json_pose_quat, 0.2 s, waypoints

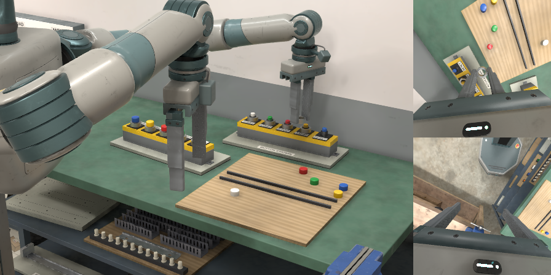R 495 -165 311, 0 0 -100, 0 100 0, 128. L 601 572 144, -1 -1 -100, -60 -80 1, 32. Base. Camera 807 -1221 820, -24 89 -38, 97 25 0
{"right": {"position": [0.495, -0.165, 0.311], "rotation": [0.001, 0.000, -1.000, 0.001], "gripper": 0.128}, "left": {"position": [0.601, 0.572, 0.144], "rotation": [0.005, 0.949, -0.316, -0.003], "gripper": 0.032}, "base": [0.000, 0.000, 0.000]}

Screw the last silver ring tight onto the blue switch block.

{"right": {"position": [0.495, -0.166, 0.311], "rotation": [0.000, 0.000, -1.000, 0.000]}, "left": {"position": [0.629, 0.609, 0.143], "rotation": [0.000, 0.977, -0.211, -0.003], "gripper": 0.000}}
